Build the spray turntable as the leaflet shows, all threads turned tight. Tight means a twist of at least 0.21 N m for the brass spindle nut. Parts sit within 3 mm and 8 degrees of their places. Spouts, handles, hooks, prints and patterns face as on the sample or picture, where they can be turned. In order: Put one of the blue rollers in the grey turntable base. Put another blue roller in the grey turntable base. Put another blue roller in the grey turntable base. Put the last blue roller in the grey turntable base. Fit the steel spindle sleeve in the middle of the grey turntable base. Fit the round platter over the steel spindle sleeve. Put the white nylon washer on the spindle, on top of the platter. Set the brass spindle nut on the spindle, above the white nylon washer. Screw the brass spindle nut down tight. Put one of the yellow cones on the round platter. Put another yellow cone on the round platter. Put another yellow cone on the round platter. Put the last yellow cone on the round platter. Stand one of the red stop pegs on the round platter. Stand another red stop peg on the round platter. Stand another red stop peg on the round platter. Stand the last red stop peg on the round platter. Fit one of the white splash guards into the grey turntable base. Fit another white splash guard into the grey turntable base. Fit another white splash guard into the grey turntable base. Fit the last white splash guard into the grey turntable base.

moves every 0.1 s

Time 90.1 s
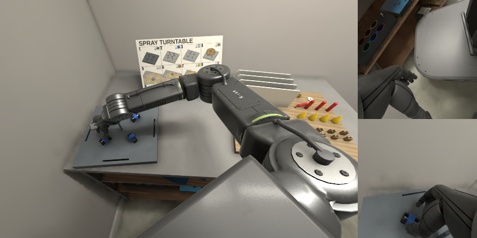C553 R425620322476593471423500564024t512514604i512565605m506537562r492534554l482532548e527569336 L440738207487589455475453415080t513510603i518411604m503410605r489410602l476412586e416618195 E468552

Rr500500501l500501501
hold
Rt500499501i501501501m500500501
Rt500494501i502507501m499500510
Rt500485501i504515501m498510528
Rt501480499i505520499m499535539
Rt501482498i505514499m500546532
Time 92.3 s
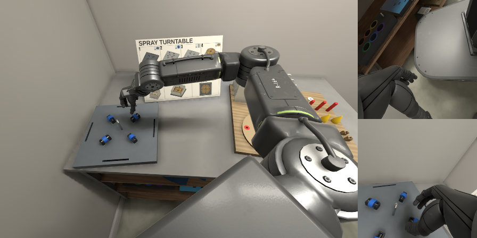C553 R453603343477595478430500572035t513515605i520563605m505564605r492534555l482533550e553557339 L440738207487588455475453415080t513510603i518411604m503410605r489410602l476412586e416618194 E468552

R566493531502506497500t500500499i500499500m500499500r500500501l500500501
R568495528502506497500t500505499i500497500m500496500r500499500l501500500
R569497526502506497500t500497500i500501500m500500501r500500501l500500501
R570498523502506496500i500501500m500501500
R571499519502506496500
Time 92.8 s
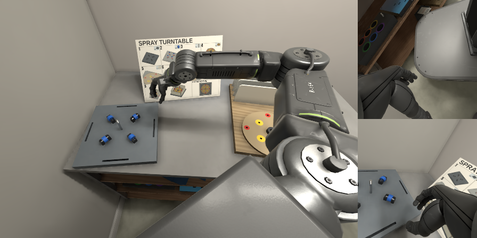C553 R481601355479596483437500577033t513517604i520562605m505562605r492534556l482533550e577555332 L440738207487588455475453415080t513510603i518411604m503410605r489410602l476412586e416618194 E468552

R572500516503506496500
R572501512502506496500
R573502509502506496500
R573503505502506496500
R573503502502506497500
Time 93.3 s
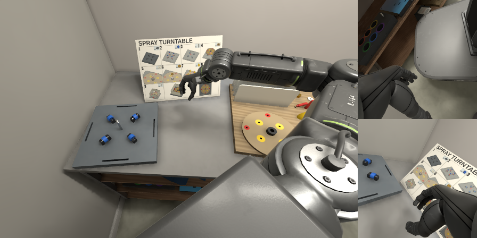C553 R510602360482598488443500582034t513516604i520563605m505563605r492534556l482533550e598554316 L439738207487588455475453415080t513510603i518411604m503410605r489410602l476412586e415618194 E468552

R573503499502506496500
R572503496502507496500
R572504492502506496500e532497446
R572504489502506496500e529498443
R572504486502506497500e524499441
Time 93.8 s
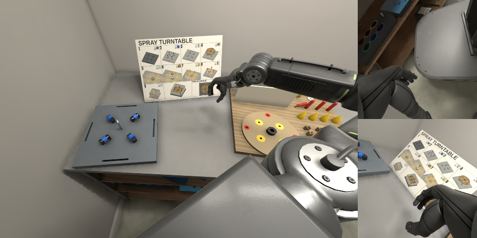C553 R540604359486599492451500587034t513516604i520563605m505563605r492534556l482533550e613552295 L439737207487588455475453415080t513510603i518411604m503410605r489410602l476412586e415618195 E468552

R571504484501506497500e519498442
R571505481501506497500e515498441
R570505479501506496500e511497442
R569505477501506496500e507497443
R568504475501505496500e504498443
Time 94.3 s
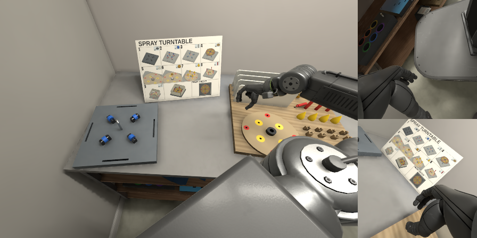C553 R569607352489599495459500591034t513516604i520563605m505563605r492534556l482533550e619552271 L439738207487588455475453415080t513510603i518411604m503410605r489410602l476412586e416618195 E468552

R567504473501505497500e500500447
R567505471501505497500e497502449
R566505469501505497500e495503451
R565505467501505496500e493505454
R564506466501505496500e491507457
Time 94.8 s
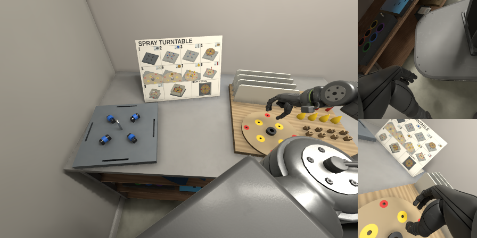C553 R597609341493600498465500594034t513516604i520563605m505563605r492534556l482533550e619553250 L439738207487589455475453415080t513510603i518411604m503410605r489410602l476412586e415618195 E468552

R563506464500505496500e490507461
R562507463500504497500e491479471
R561508462500504498500e492444488
R561508461501505497500e492428503
R562508461501506496500e492437510
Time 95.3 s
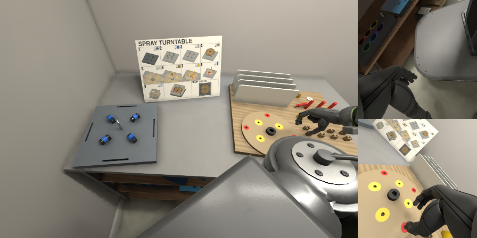C553 R622612326495600499470500595034t513516604i520563605m505563605r492534556l482533550e615542240 L439738207487589455475453415080t513510603i518411604m503410605r489410602l476412586e415618195 E468552

R557509464501506495500e494461508
R547511470e497484504
R532510478e499497500
R517507487500501498500
R507503494500501499500
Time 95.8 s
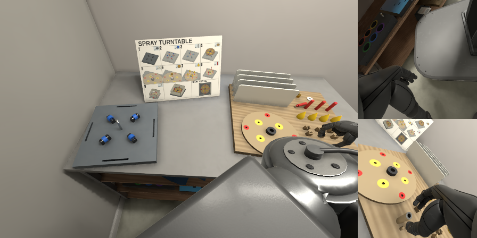C553 R637616317499600500475500597034t513516604i520563605m505563605r492534556l482533550e614533241 L439738207487589455475453415080t513510603i518411604m503410605r489410602l476412586e415618195 E468552

hold
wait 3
R499499501
R497499501
R497499501
hold
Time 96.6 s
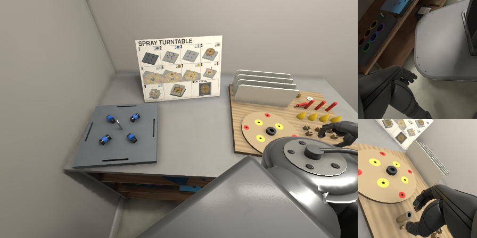C553 R637616316500600500475500597034t513516604i520563605m505563605r492534556l482533550e614533241 L439738207487589455475453415080t513510603i518411604m503410605r489410602l476412586e415618195 E468552

hold
hold
R499510501
R498520502500500499500
R498526502
R499525501
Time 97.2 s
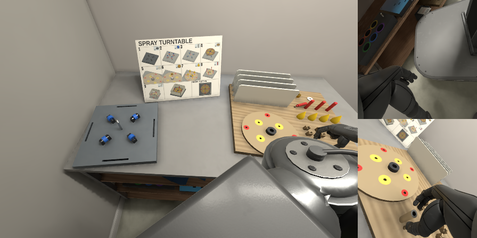C553 R637622317500600500475500597034t513516604i520563605m505563605r492534556l482533550e615536242 L439738207487589455475453415080t513510603i518411604m503410605r489410602l476412586e415618195 E468552

R499518500
hold
hold
hold
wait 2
Re500505497
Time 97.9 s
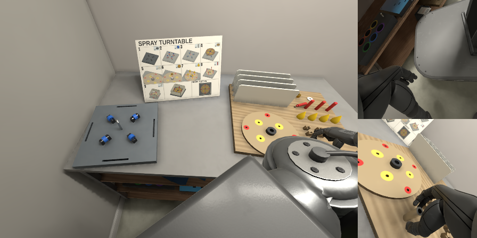C553 R637626317500600500475500597034t513516604i520563605m505563605r492534556l482533550e616539243 L439738207487589455475453415080t513510603i518411604m503410605r489410602l476412586e415618195 E468552

Re500511493
Re499515489
hold
hold
hold
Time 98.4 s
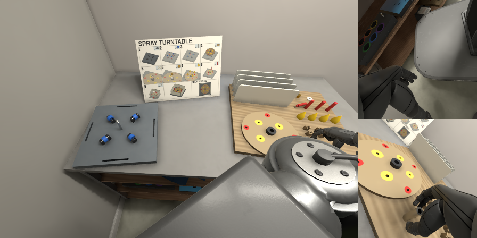C553 R637626317500600500475500597034t513516604i520563605m505563605r492534556l482533550e615543240 L439738207487589455475453415080t513510603i518411604m503410605r489410602l476412586e415618195 E468552

hold
hold
Rt500504500i500496500m500496500
Rt500509500i500490500m500490500
Rt500511500i500488500m500488500
Rt500510500i500494500m500493500
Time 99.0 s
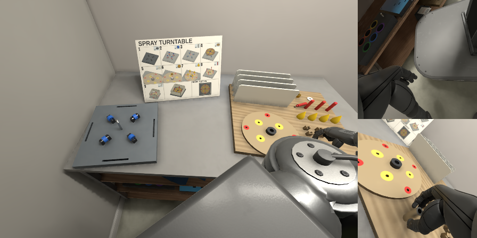C553 R637626317500600500475500597018t513523604i520554605m505554605r492534556l482533550e615543240 L439738207487589455475453415080t513510603i518411604m503410605r489410602l476412586e415618195 E468552

Rt500503500i500495500m500495500
Rt500503500
Rt500501499i500498499m500499499
Rt501506498i499498499m500498499r500500497l501500498
R499497500
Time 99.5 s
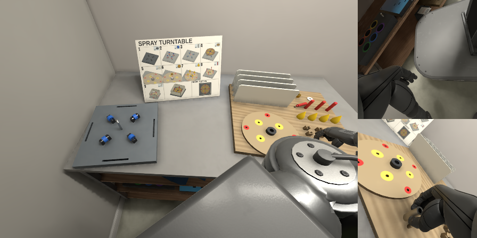C553 R637626317500600500475500597011t513527604i520550605m505551605r492534555l482533550e615543240 L439738207487589455475453415080t513510603i518411604m503410605r489410602l476412586e415618195 E468552

R499491500t500506498i499497499m500497499
R498484501r500500498l500500498
R496480503500499500500t500505499i500496499r500500498e498485501
R489480509500497500500m500496499r500500498l500500498e498482504
R476482520500494500500r500500498l501501498e500481512
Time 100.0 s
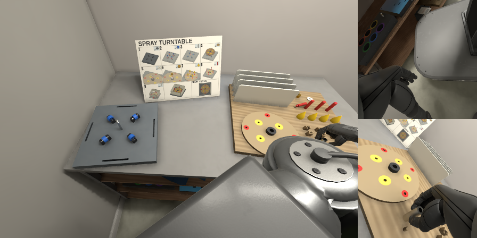C553 R636621318501600500474500597009t513528604i520550605m505550605r492534551l482533547e615539240 L439738207487589455475453415080t513510603i518411604m503410605r489410602l476412586e415618195 E468552

R462484531500490500500e502482521
R452487539500487500500t501507498r500501498l500501498e504484529
R445489543500486500500e504485534
R442491544501485501500e504488539
R440493544501484501500e503490542
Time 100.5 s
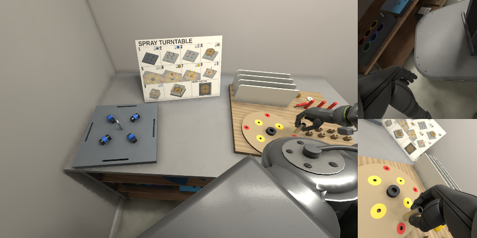C553 R618615332501600500459501591009t513528604i520550605m506550605r492535549l482534544e616532251 L439738207487588455475453415080t513510603i518411604m503410605r489410602l476412586e415618195 E468552

R438493542501484501500e502493544
R437494540500483500500
R436494539500483500500
R436494537500483500500
R434494535501483501500
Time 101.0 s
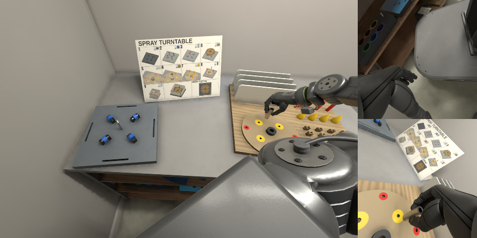C553 R592613349501600499438501579009t513528604i520550605m506550605r492535549l482534544e616529270 L439738207487588455475453415080t513510603i518411604m503410605r489410602l476412586e415618195 E468552

R433495533501482501500
R432495531501482501500
R432495529501482501500
R431495526500481500500
R430495524500481500500
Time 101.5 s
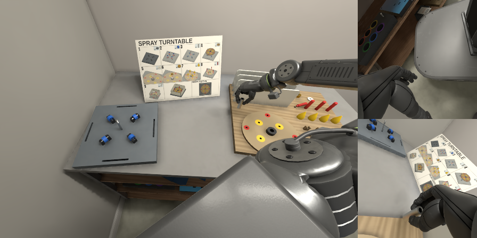C553 R565611361501600500420501560009t513528604i520550605m506549605r492535549l482534544e612534289 L439738207487588455475453415080t513510603i518411604m503410605r489410602l476412586e415618195 E468552

R429495520500481500500
R428495518501480501500
R427495514501480501500
R427495511501480501500
R427495508501480501500
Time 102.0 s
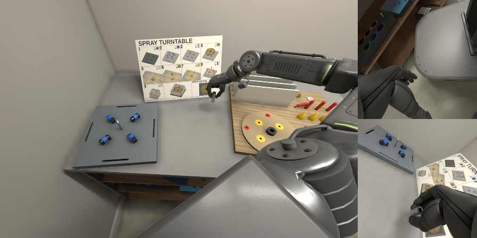C553 R539610368501600499408501538009t513528604i520550605m506549605r492535549l482534544e605551308 L439738207487588455475453415080t513510603i518411604m503410605r489410602l476412586e415618195 E468552

R426495504501480501500
R426494500501479500500
R426494496501479500500t502506498r499501499
R426495492501479500500
R426495489500479500500
